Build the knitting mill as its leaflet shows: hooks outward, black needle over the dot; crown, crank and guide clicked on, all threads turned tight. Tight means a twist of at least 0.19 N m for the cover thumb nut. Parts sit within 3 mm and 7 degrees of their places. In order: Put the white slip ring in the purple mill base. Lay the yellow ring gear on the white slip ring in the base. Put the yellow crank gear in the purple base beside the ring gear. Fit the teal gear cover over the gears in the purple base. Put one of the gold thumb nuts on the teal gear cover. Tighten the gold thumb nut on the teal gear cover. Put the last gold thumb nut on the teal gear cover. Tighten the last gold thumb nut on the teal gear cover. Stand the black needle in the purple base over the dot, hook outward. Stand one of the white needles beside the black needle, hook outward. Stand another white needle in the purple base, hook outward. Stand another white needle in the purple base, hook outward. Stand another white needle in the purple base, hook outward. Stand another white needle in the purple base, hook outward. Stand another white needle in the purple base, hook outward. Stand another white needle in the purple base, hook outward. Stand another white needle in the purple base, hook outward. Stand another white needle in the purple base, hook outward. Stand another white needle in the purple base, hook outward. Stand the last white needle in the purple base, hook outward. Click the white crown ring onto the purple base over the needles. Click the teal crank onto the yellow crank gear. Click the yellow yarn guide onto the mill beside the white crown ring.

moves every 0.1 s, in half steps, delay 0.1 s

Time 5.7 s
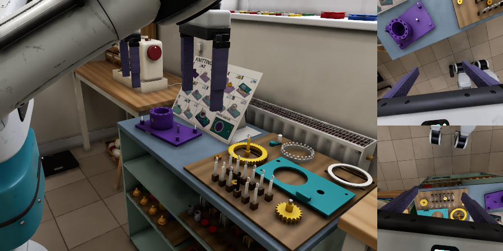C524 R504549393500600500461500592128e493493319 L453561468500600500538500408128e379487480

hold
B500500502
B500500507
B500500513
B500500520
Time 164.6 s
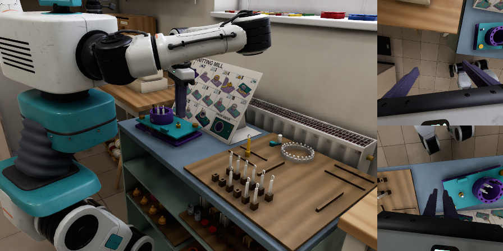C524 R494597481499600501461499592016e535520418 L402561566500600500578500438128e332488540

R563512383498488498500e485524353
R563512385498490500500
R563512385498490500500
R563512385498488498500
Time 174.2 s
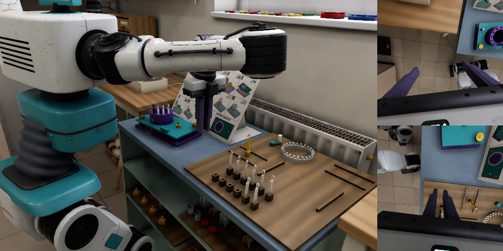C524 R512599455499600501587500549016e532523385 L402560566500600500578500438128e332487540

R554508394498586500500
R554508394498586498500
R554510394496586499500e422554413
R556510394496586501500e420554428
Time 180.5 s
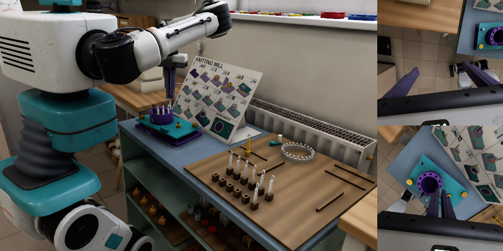C524 R481594524500600499597500475007e516514459 L402561566500600500578500438128e332487540

hold
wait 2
R500502500
R502506498
R502508498
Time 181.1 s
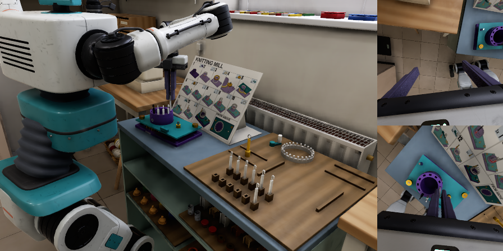C524 R482595524500600500597500475007e516514459 L402561566500600500578500438128e332487540

R500506500
R500506500
R500508500
R500506500
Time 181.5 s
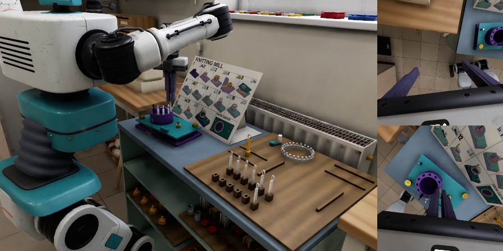C524 R482596524500600500597500475007e517515459 L402561566500600500578500438128e332487540

hold
hold
R500518500
R500534500
R500540500
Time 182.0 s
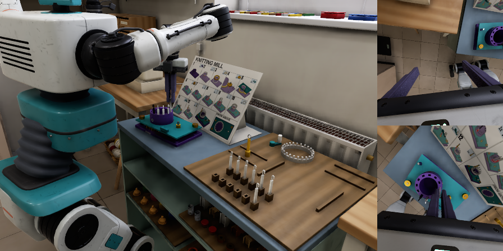C524 R482598524500600500597500475007e517516459 L402560566500600500578500438128e332487540

R500536500
R500524500e497504505
R500512500500500500510
R500504500500500500509
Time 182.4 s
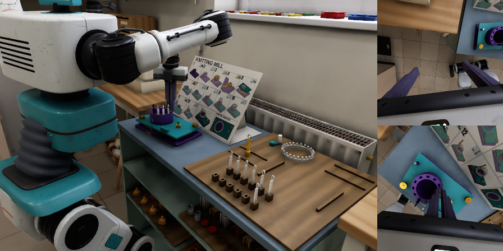C524 R482606524500600500597500475007e517519460 L402561566500600500578500438128e332487540

hold
hold
hold
hold
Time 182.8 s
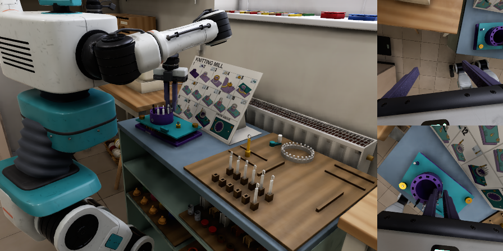C524 R482606524500600500597500475016e516519460 L402561566500600500578500438128e332487540

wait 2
R500454500
R503416491
R522440450500508500500
R546484406500514500500
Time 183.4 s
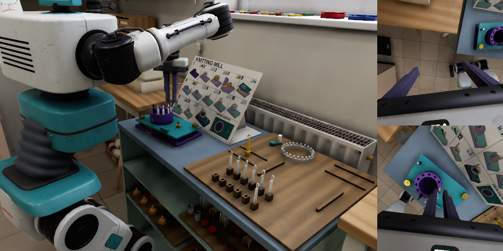C524 R482595522500600500597500474016e517515458 L402561566500600500578500438128e332487540

R557502386500518500500
R556506382498518500500
R555508384498518500500
R555510384498518500500e532502380
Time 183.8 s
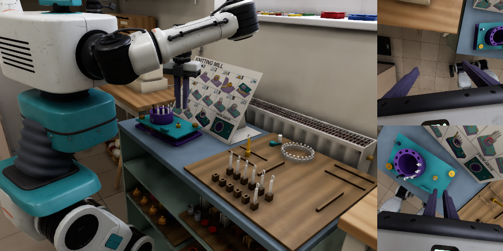C524 R494595498500600501592500462016e529512436 L402561566500600500578500438128e332487540

R556510382496518501500
R557510384496520501500
R555512384498520500500
R555510384498518498500
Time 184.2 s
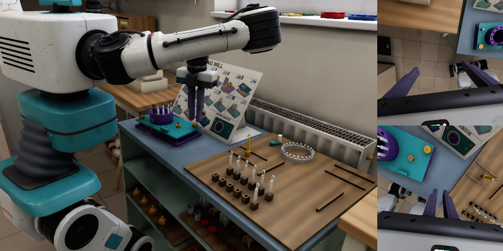C524 R507597472500600501586501449016e534515407 L402561566500600500578500438128e332487540

R554510382498518498500
R556510382498518500500
R556510382496518501500
R555510384496518501500
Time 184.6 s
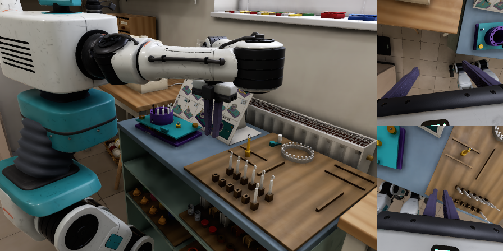C524 R519599447500600501578501437016e528527375 L402561566500600500578500438128e332487540

R557510384498518498500e415570398
R557510384498518498500e412570415
R555510384498518500500
R555512384496518501500
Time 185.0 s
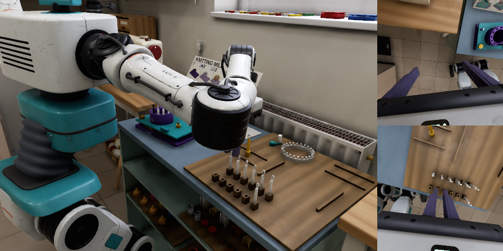C524 R531601422500600502569501427016e509542352 L402561566500600500578500438128e332487540

R555512384496518499500e433512458
R552510393498518498500e444504468
R532506432
R510504476
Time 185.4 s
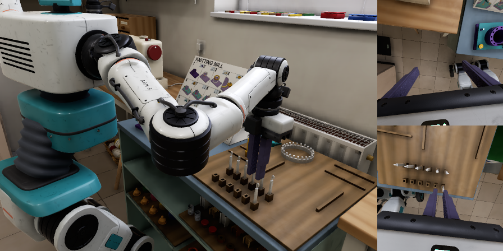C524 R542603399500600502558501419016e494547342 L402561566500600500578500438128e332487540

hold
hold
R500500498498502500500
hold
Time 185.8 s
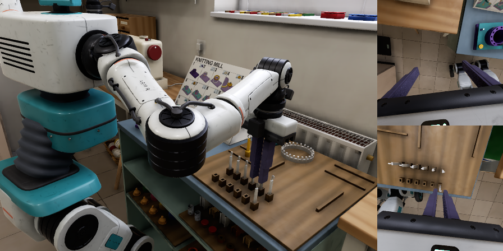C524 R542603397500600501558500419016e493547342 L402560566500600500578500438128e332487540

hold
R502520500
R502542500
R502550500
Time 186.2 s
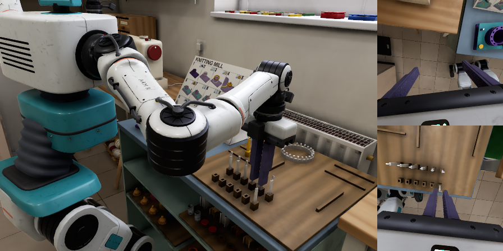C524 R542606397500600500558500418016e493547342 L402561566500600500578500438128e332487540

R500544500e496504499
R500528500e496510501
R500514500e496504499
hold
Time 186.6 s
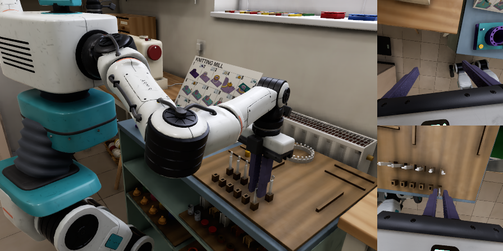C524 R542614397500600500558500418016e492548342 L402560566500600500578500438128e332487540

hold
hold
R500500500500498500484
hold
R500500500500500500500
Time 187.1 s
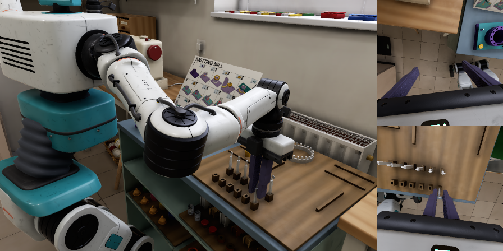C524 R542615397500600500559500419016e492547341 L402561566500600500578500438128e332487540

hold
hold
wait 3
R500466500
R497436509500498500500e506496501
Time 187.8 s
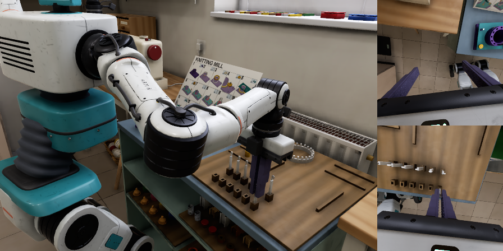C524 R542615397500600500558500419007e492547341 L402561566500600500578500438128e332487540

R477444548498488500500e530494513
R456466594498476500500e555484526
R447476614498470500500e573470539
R445478616500468502500e581466552
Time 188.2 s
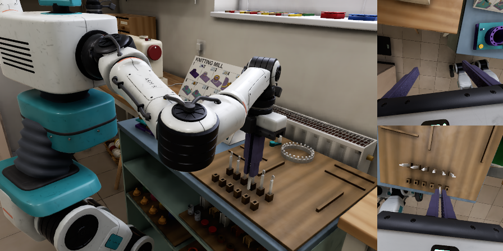C524 R538603408500600499566499425007e499545345 L402560566500600500578500438128e332487540

R445478616502468502500
R447476616502470502500
R445478616502470502500
R445478616502470502500
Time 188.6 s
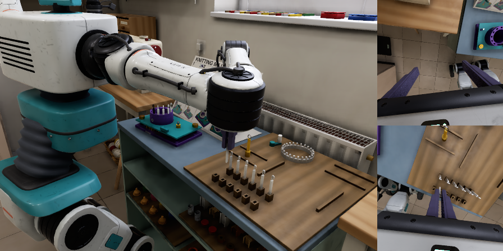C524 R526598433501600499582499442007e518535359 L402560566500600500578500438128e332487540

R445476616502470502500
R446476618502468502500e548438628
R446478618502468502500e532438637
R446478618502470502500
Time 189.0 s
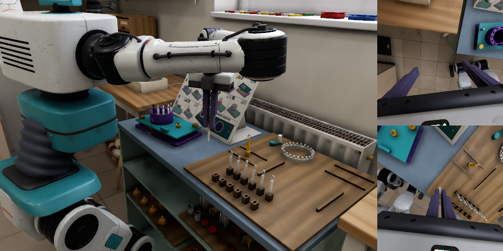C524 R514593459501600499593499463007e532522387 L402561566500600500578500438128e332487540

R446476618502470502500
R448476618502470502500
R446476618502470502500
R446476618504470501500
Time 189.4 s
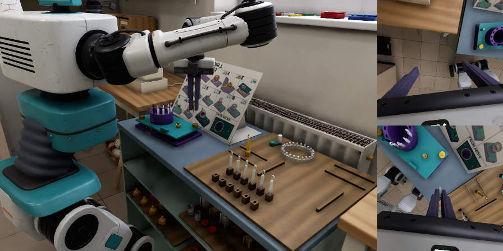C524 R502588484500600499599499486007e533512417 L402561566500600500578500438128e332487540

R446478618504468501500e459482614
R446480618502468500500
R446484620502470500500
R449496615502470502500
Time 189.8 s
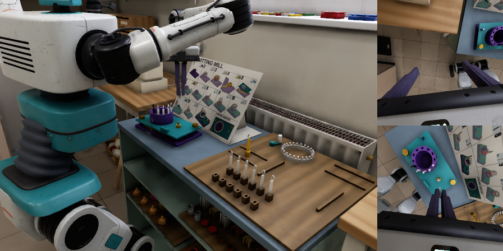C524 R490583510500600499600500509007e525509444 L402560566500600500578500438128e332487540

R461516587504478501500
R476536554504486499500
R492552528
R499558508
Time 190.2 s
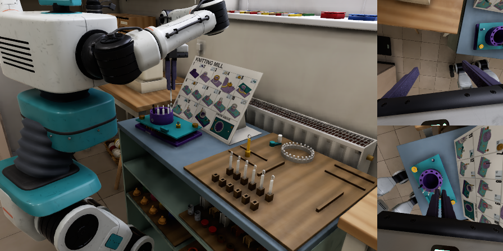C524 R482586528500600499597500526007e514513461 L402561566500600500578500438128e332487540

R500538502
R500512500
hold
hold
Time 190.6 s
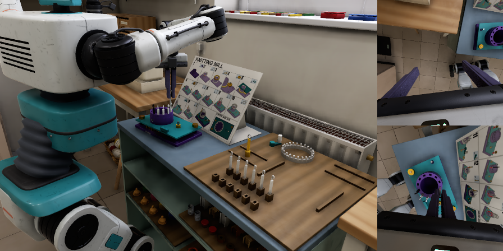C524 R481595529500600500596500527007e514517462 L402560566500600500578500438128e332487540

hold
hold
R502502502
R502506502
R500508500
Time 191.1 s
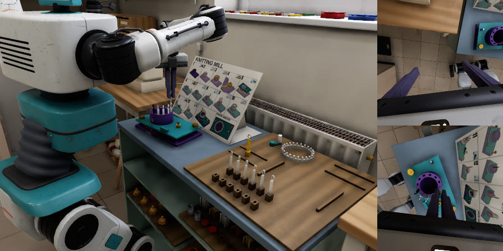C524 R482595530500600500596500527007e514517462 L402561566500600500578500438128e332487540

R500506500
R500508500
R500510500
hold
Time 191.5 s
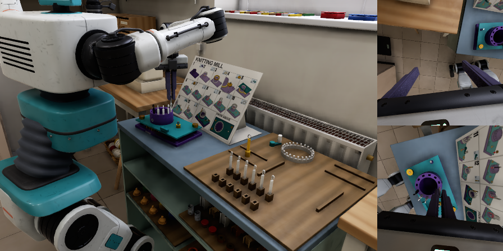C524 R482597530500600500596500527007e514518463 L402561566500600500578500438128e332487540

hold
hold
R500516500
R500532500
R500540500
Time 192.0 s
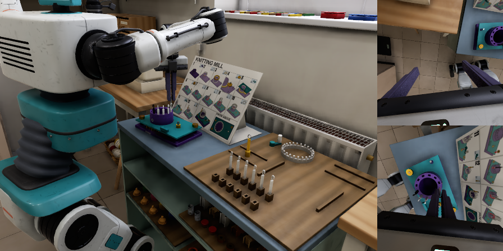C524 R482598530500600500596500527007e514519463 L402560566500600500578500438128e332487540

R500536500
R500526500
R500512500500500500510
R500504500500500500509
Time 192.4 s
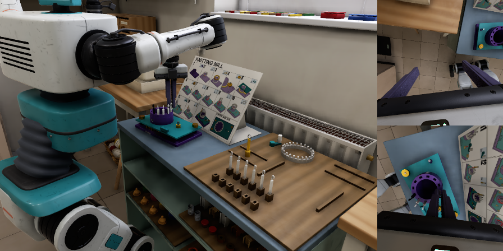C524 R482606530500600500596500527007e514523464 L402561566500600500578500438128e332487540

hold
hold
hold
hold
